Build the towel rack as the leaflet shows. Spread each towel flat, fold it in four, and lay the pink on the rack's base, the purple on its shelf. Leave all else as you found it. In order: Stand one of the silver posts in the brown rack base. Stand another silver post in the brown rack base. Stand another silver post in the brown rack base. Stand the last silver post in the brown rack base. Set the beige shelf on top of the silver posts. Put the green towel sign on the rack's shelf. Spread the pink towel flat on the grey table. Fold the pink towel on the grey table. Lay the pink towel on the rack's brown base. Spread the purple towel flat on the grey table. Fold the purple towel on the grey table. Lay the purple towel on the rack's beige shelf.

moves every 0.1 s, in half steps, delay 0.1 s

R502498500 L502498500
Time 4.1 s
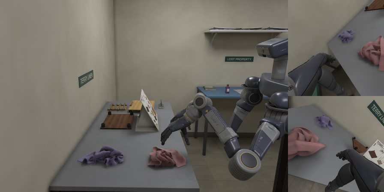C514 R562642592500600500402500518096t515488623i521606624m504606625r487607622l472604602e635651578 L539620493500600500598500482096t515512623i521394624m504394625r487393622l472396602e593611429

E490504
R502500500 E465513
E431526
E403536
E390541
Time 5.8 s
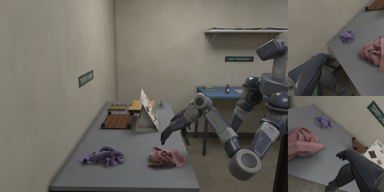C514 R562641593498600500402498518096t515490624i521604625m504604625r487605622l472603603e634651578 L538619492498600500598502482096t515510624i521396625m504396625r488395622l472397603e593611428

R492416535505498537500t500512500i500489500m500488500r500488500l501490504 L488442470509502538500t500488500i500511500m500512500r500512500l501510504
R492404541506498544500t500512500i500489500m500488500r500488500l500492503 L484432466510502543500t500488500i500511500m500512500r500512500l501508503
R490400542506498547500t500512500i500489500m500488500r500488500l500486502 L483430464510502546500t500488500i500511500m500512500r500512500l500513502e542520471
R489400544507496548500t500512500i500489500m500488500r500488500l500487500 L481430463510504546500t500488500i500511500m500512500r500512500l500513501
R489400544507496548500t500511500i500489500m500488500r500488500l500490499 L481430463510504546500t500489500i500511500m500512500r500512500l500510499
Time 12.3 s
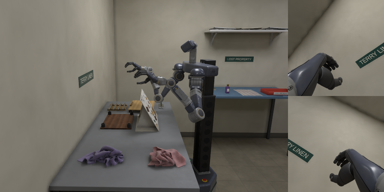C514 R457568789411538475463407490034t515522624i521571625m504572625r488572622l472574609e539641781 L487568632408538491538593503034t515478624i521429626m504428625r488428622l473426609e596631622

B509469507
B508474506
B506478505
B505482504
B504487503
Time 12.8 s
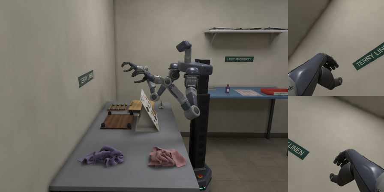C514 R448568799412538473464407489034t515522624i521571625m504572625r488572622l472574609e529641796 L482568643408538488538593504034t515478624i521429626m504428625r488428622l473426609e590631639

B502492503
B501496501
hold
hold
hold
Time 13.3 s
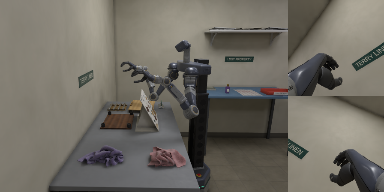C514 R447568800412538473464407489034t515522624i521571625m504572625r488572622l472574609e527641798 L482568644408538488537593505034t515478624i521429626m504428625r488428622l473426609e590631641

hold
hold
E504503
E523516
E552535
E577551
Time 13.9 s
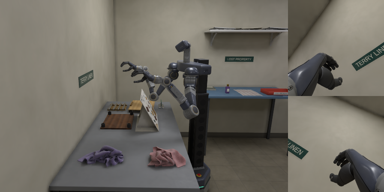C514 R447568800412538473464407489034t515522624i521571625m504572625r488572622l472574609e527641798 L482568645408538488537593505034t515478624i521429626m504428625r488428622l473426609e590631641

E584556
E568545
hold
hold
hold
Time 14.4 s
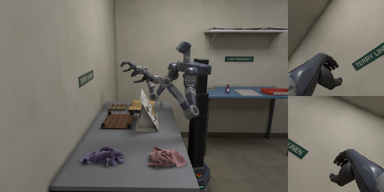C514 R447568800412538473464407489034t515522624i521571625m504572625r488572622l472574609e527641798 L482568644408538488537593505034t515478624i521429626m504428625r488428622l473426609e590631641

hold
hold
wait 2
Re497496488
Re490488461
Re486480441
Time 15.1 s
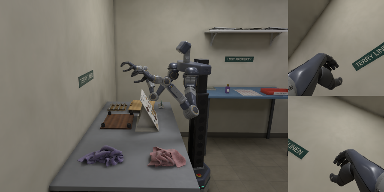C514 R447568800412538472464407489034t515522624i521571625m504572625r488572622l472574609e527641797 L482568645408538488537593505034t515478624i521429626m504428625r488428622l473426609e590631641

Re484472435
Re484468435
Re486462435
Re486456433
Re486448433
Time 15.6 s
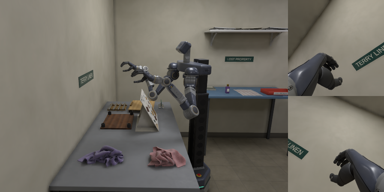C514 R447568800412538472464407489034t515522624i521571625m504572625r488572622l472574609e523633779 L482568644408538488538593505034t515478624i521429626m504428625r488428622l473426609e590631641

Re488442437
Re490436439
Re491430443
Re493426447
Re495420452
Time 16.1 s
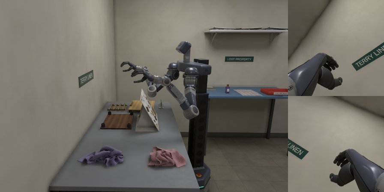C514 R447568800412538472464407489034t515522624i521571625m504572625r488572622l472574609e520616762 L482568644408538488537593505034t515478624i521429626m504429625r488428622l473426609e590631641

Re498430462
hold
hold
hold
hold
